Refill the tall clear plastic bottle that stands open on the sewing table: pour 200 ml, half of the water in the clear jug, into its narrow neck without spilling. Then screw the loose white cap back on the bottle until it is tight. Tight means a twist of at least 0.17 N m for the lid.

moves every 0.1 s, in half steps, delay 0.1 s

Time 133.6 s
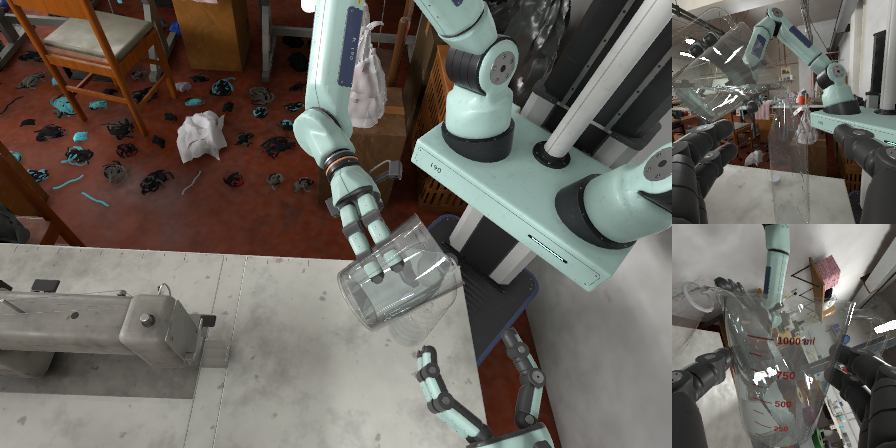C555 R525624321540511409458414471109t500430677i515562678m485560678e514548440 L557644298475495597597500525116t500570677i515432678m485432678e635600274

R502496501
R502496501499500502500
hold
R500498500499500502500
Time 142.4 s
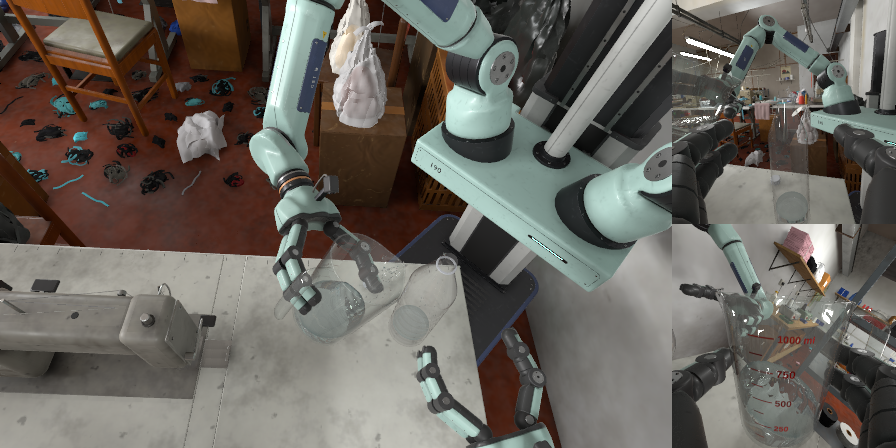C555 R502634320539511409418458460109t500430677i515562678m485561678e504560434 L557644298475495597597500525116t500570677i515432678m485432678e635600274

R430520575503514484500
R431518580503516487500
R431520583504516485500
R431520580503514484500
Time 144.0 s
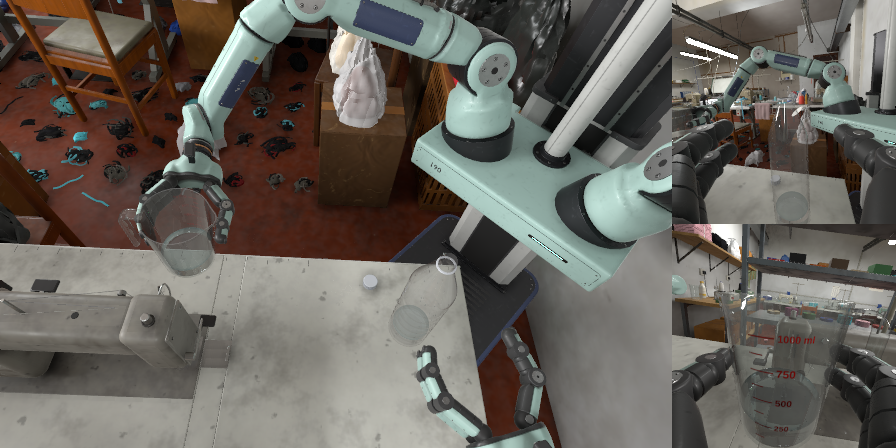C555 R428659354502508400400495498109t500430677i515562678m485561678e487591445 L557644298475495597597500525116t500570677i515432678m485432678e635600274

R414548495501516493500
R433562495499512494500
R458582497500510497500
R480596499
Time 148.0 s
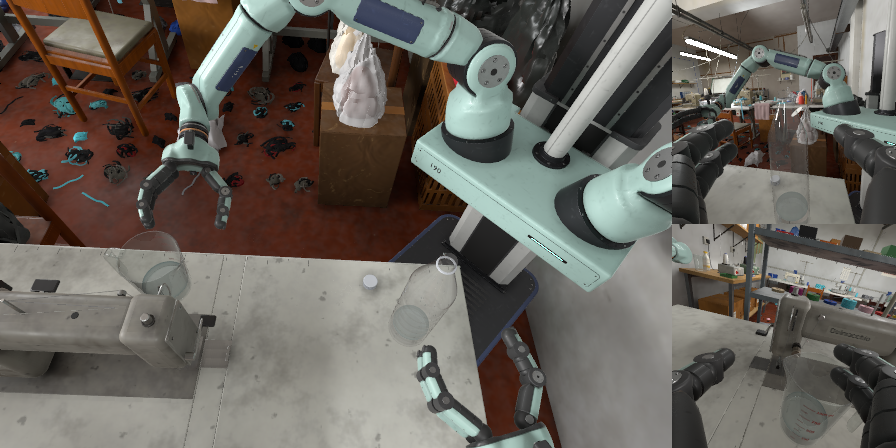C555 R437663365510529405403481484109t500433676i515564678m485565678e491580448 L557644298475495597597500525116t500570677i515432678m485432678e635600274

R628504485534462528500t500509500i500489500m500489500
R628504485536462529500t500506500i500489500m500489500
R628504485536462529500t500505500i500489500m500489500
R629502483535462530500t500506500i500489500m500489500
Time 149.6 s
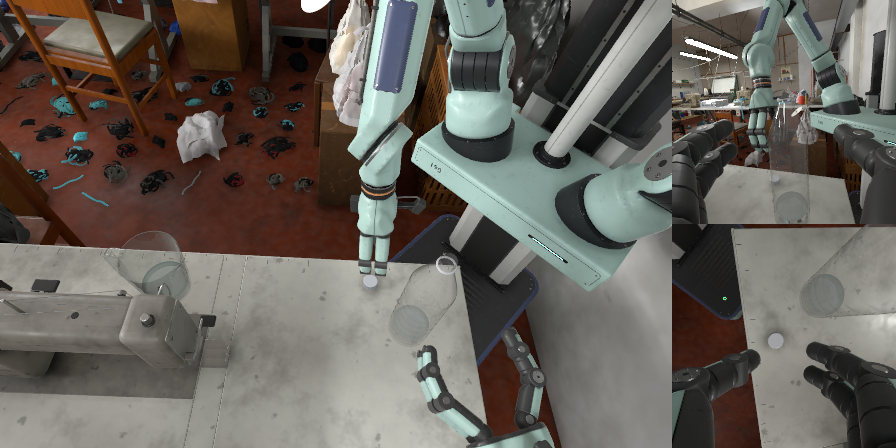C555 R529679357508599491488491401053t500460677i515536678m485536678e536539416 L557644298475495597597500525116t500570677i515432678m485432678e635600274

R504572498517482517500
R501544498511490512500
R498520499
R500506500502498501500
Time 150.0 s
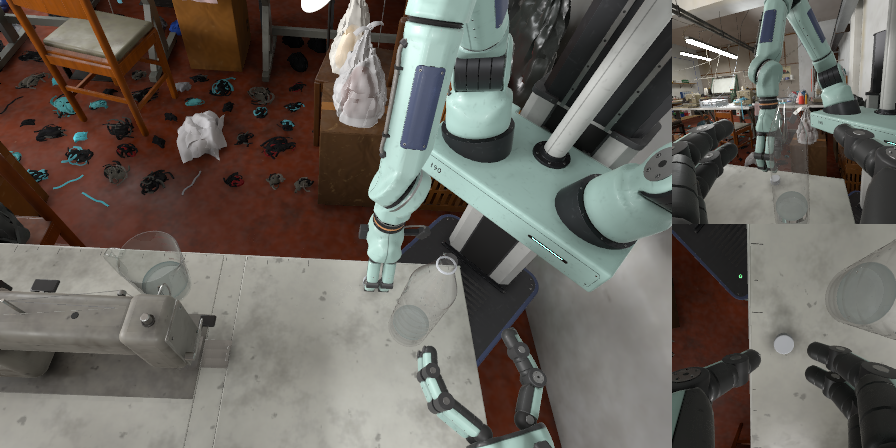C555 R530690357500600500498500400053t500461676i515536678m485537678e540544401 L557644298475495597597500525116t500570677i515432678m485432678e635600274

hold
hold
R499510502t500502500i500498500m500498500 L499506507t500497500i500502500m500502500
R499524502t500505500i500496500m500496500 L496514515500502500500t500494500i500504500m500504500
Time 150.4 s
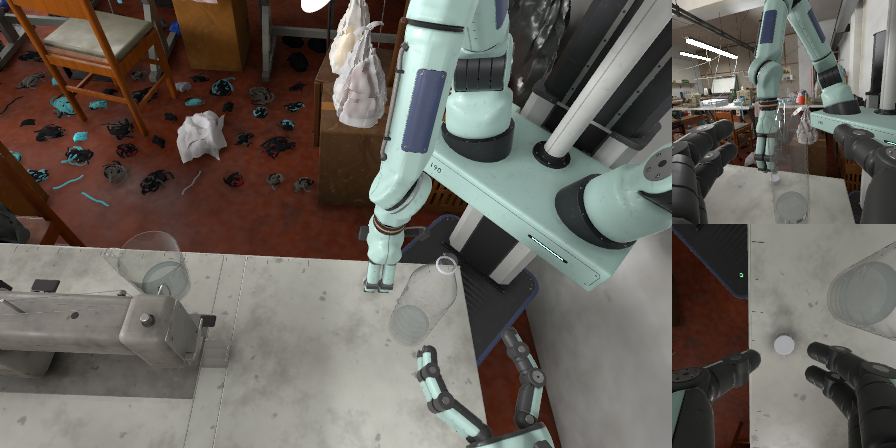C555 R529691357500600500498500400052t500462676i515536678m485537678e540544401 L557645299475495597597500525115t500570677i515432678m485432678e635600274

R499546502i500496500m500496500 L492526529t500495500
R499558502t500501500i500499500m500499500 L490536541i500504500m500504500
R500556503t500504500i500497500m500497500 L487546551t500501500i500501500m500501500
R502544501t500499500i500501500m500501500 L486550558t500498500i500503500m500503500
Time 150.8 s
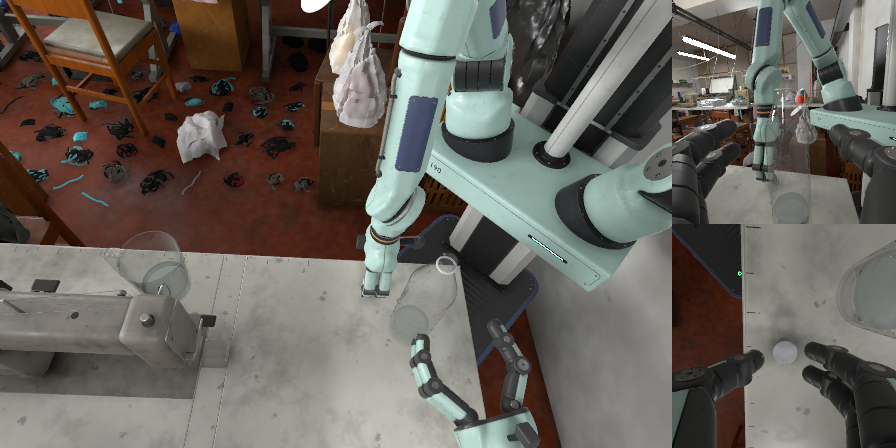C555 R529701357500600501498501400044t500466676i515532678m485533678e538551393 L555652307476495597597500524107t500565677i515436678m485436678e632602275

R500530500497500500500t500503500i500498500m500498500 L485544560t500499500i500501500m500501500
R499518502t500501500i500499500m500499500 L486534558i500501500m500501500e475498508
Rt500505500i500496500m500495500 L486522556t500496500i500504500m500504500
Rt500507500i500493500m500493500 L487514551t500499500i500501500m500501500
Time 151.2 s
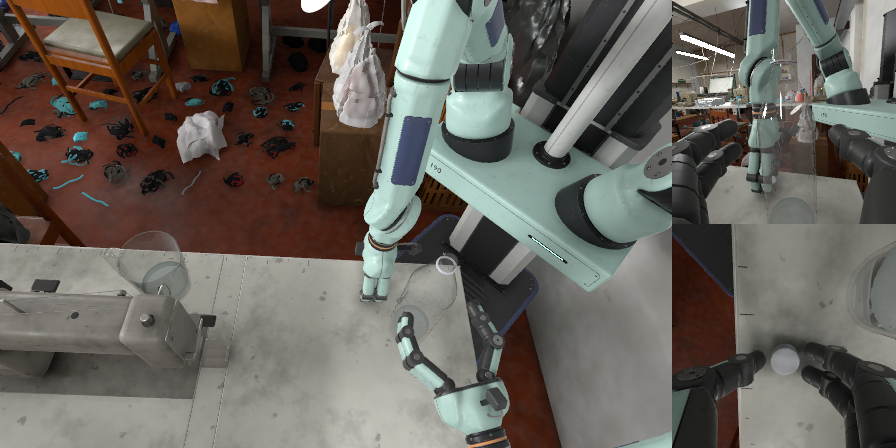C555 R529706357500600500498500400040t500468676i515531678m485531678e537554390 L551660319476494597597500524103t500563677i515438678m485438678e628602276

Rt500510500i500490500m500490500 L489508542t500501500
Rt500511500i500489500m500489500 L492506535t500502500i500498500m500498500
Rt500501500i500499500m500499500 L496504525
Rt500503498i500499499m500500499 L496502515i500499500m500499500
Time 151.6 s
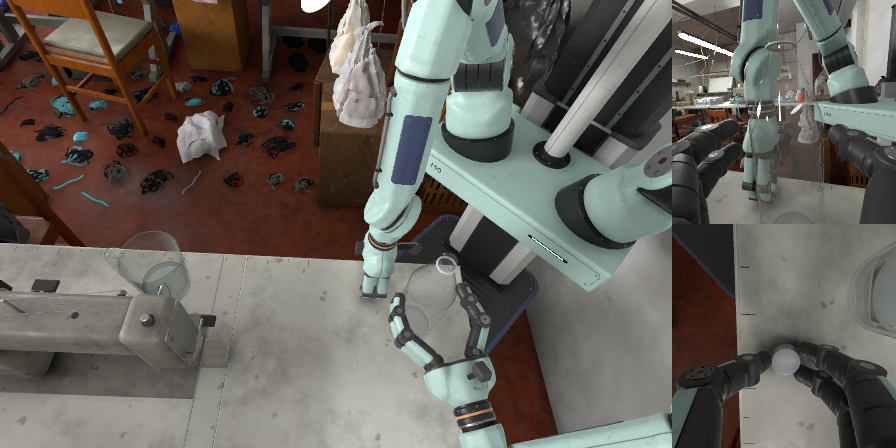C555 R529705358500600500498500400026t500475677i515523678m485523678e537554391 L550661327476495597597500524104t500564677i515438678m485438678e625601277

Rt500506497i500497498m500498498
Rm500496499
R500502500t500506498i500495499m500496499
Rm500496499
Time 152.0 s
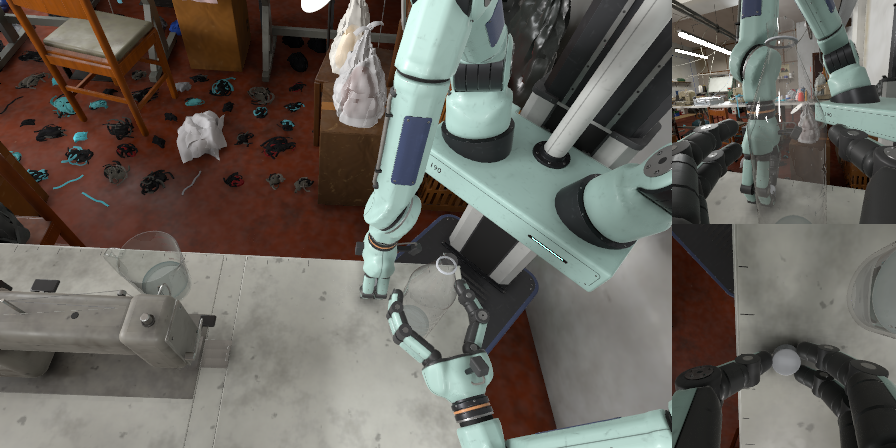C555 R529706357500600500498500400025t500476676i515523677m485523677e537554390 L549661328476495597597500524104t500564677i515438678m485438678e625601278

R500500500 Lt500498500i500501500m500501500
R499488502500498500500 Lt500494500i500505500m500505500
R498472506500496500500 Lt500491500i500508500m500508500
R494444511500494500500 Lt500490500i500510500m500510500
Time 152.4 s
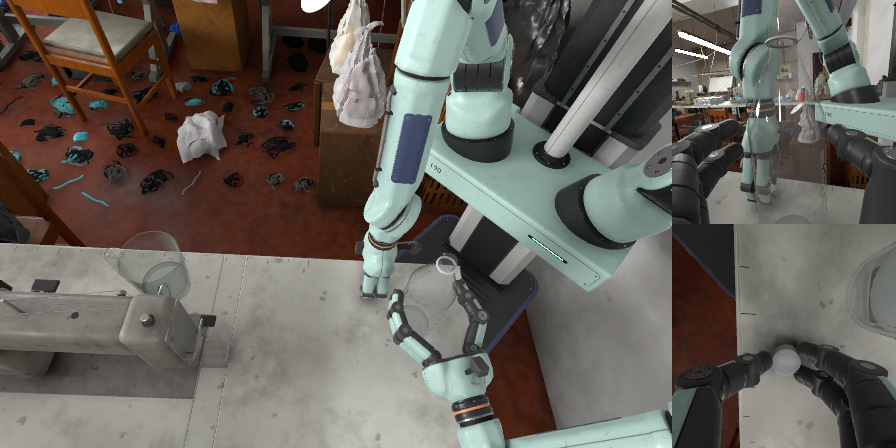C555 R529703358500600500500500400025t500476675i515523678m485523677e537552393 L549661327476495597597500524094t500559677i515442678m485442678e625601278

R492418514500492500500 Lt500504500i500511500m500511500
R489394517500488500500 Li500511500m500511500
R488382518501486498500 Li500499500m500512500
R489380517503480500500 Lt500496500i500500499m500501500
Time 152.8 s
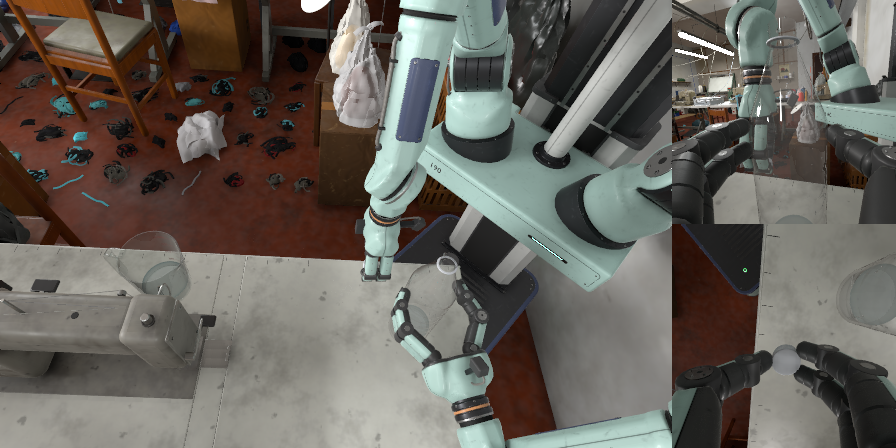C555 R527682361500600499508499400025t500476675i515523678m485523677e539539411 L549661327476495597597500524087t500562677i515452678m485454678e625601278

R491386511503474500500 Lt500491500i500502500m500500499
R497394503502466501500 Lt500488500i500506500m500501499
R503402497501460498500 Lt500492500i500505500m500506499
R507412488501450498500 Lt500492499i500507499m500510499
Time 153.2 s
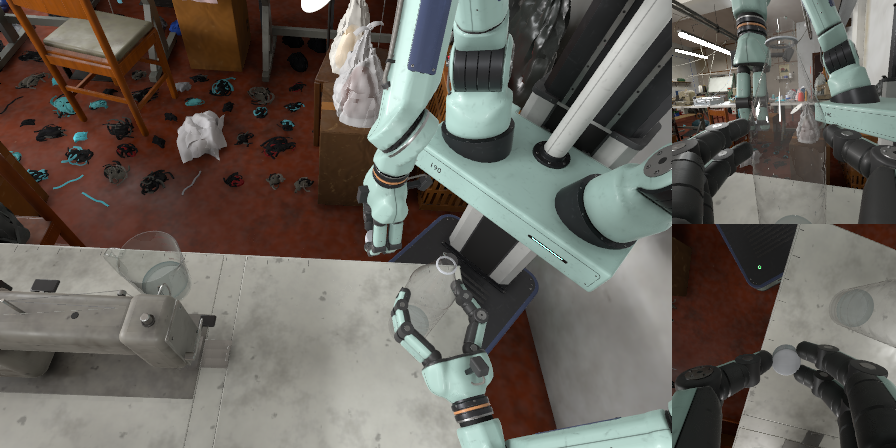C555 R526659362500600499531499405025t500476675i515523678m485523677e542532428 L549661328476495597597500524083t500557677i515452678m485452678e625601278

R511420483503442500500 L500500500
R515424478502438501500 Li500507499
R514424476500438500500 Lt500492500
R514426476501436498500
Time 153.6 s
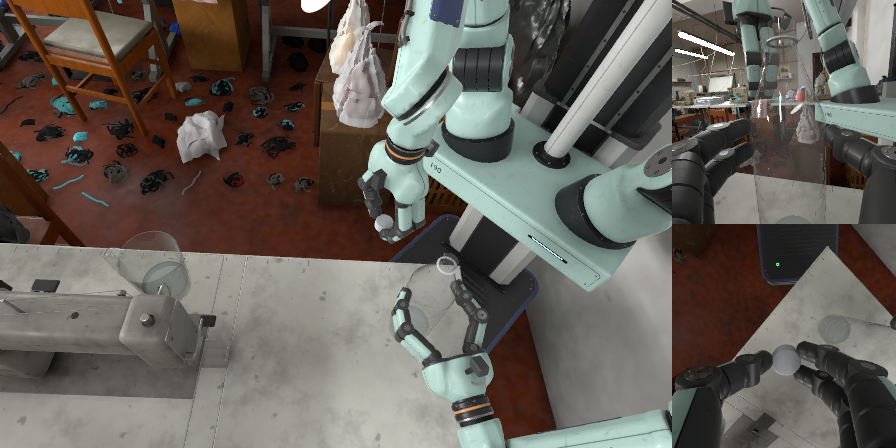C555 R529641358500600499573500431025t500476675i515523678m485523677e544529435 L549661328476495597597500524081t500557676i515453678m485453678e625601278

R514428476501436498500
R517432473502438501500
R519436469502438501500
R526446462501440498500
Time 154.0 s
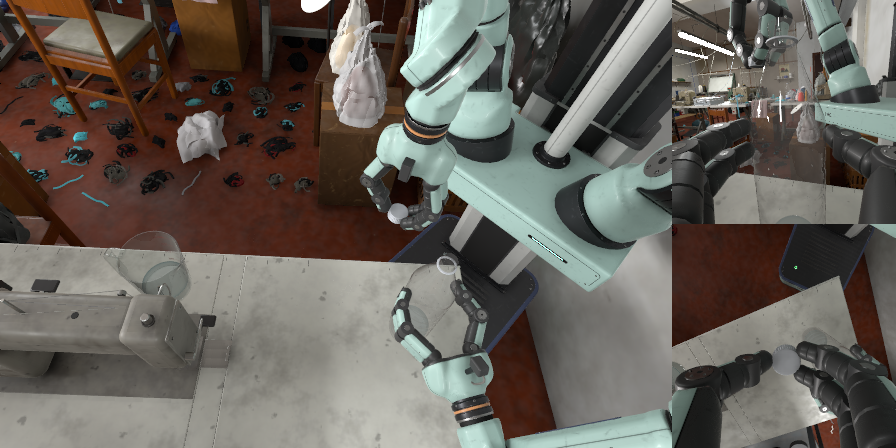C555 R532628353500600500594500466025t500476675i515523678m485523677e545529436 L549661328476495597597500524081t500556676i515453678m485453678e625601278

R532458451501442498500
R540470440500446500500
R544480433500448500500
R548490428500450500500
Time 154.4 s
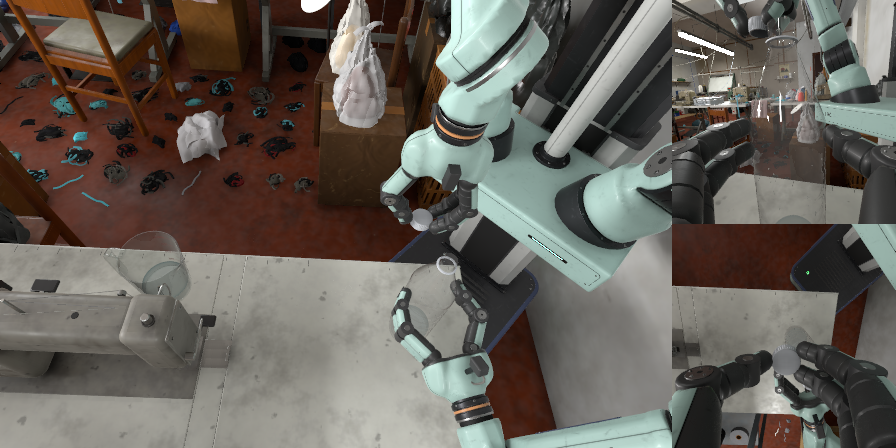C555 R540621341500600500600500506025t500476675i515523678m485523677e545530427 L549661328476495597597500524081t500556676i515453678m485453678e625601278

R548494428500452500500
R542496439499460502500
R533496449499468502500
R522498466500478500500
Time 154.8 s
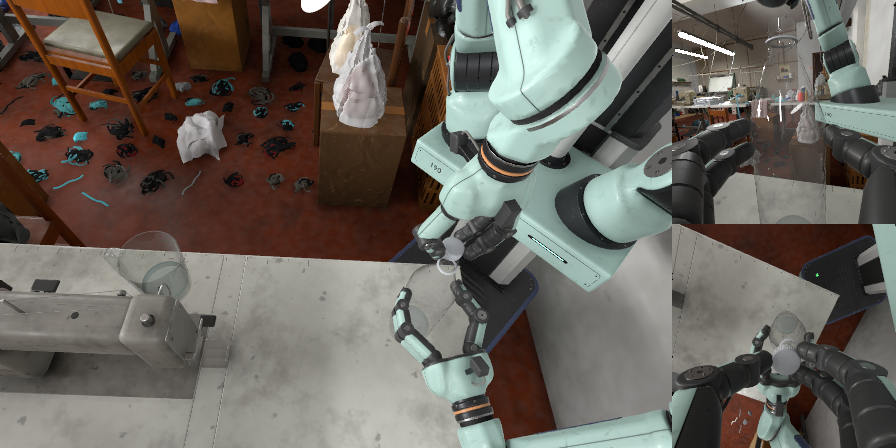C555 R549620328499600500593500536025t500476675i515523678m485523677e546534415 L549661328476495597597500524081t500556676i515453678m485453678e625601278

R513500480498486499500
R506500489
hold
hold
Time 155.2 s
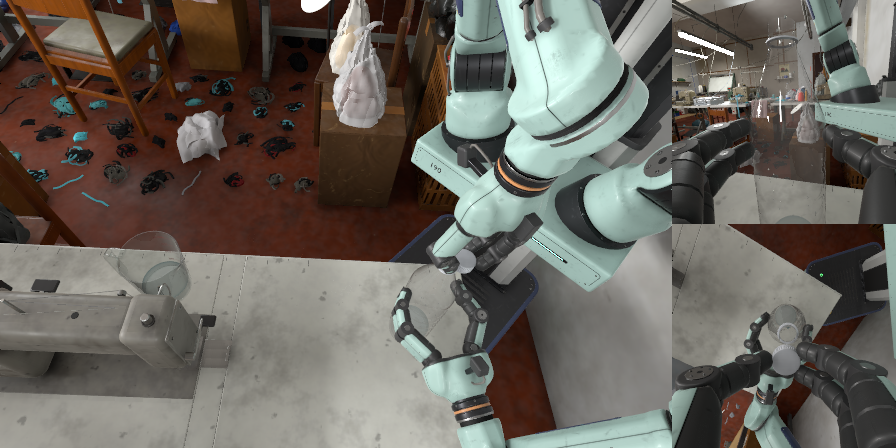C555 R551620325500600500591500541025t500476675i515523678m485523677e547535412 L549661328476495597597500524081t500556676i515453678m485453678e625601278

hold
R498504509t500508498i500493497m500494498
R496510515t500514496i500488496m500489497
R492518522t500518493i500484494m500486495
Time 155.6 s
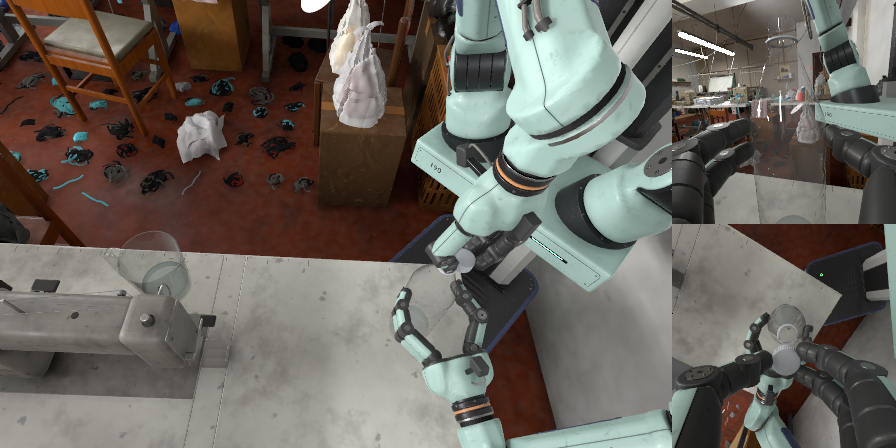C555 R550621327500600500591500541023t500477676i515522677m485522677e546534414 L549661328476495597597500524081t500556676i515453678m485453678e625601278

R491522524t500518493
R494522521t500519493i500484495m500486496
R497520510
R500518503
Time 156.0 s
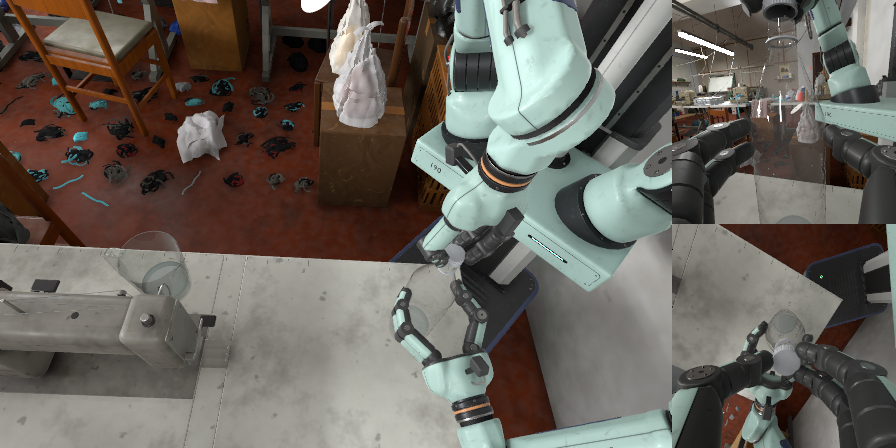C555 R549625330500600499591500541022t500477676i515522677m485522677e545534416 L549661328476495597597500524081t500556676i515453678m485453678e625601278

R500516500
R500514500
R500514500
R500514500503500500500
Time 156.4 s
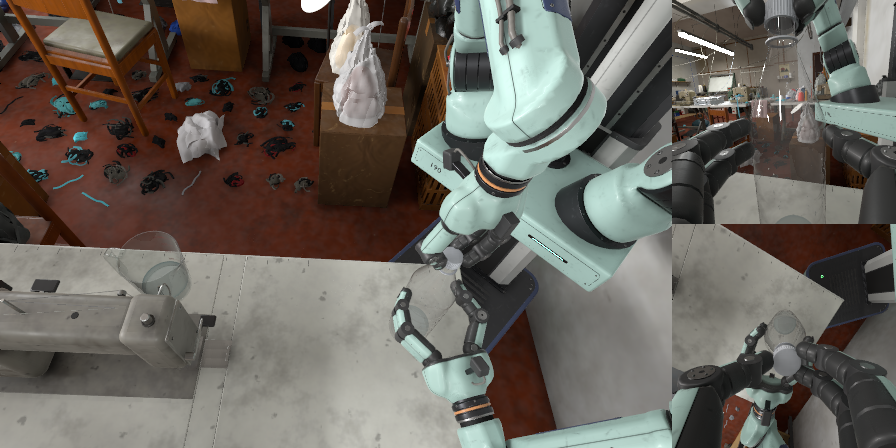C555 R549627330500600499591501541022t500478675i515523678m485522677e545534416 L549661327476495597597500524081t500556676i515453678m485453678e625601278

hold
hold
R500500500
hold
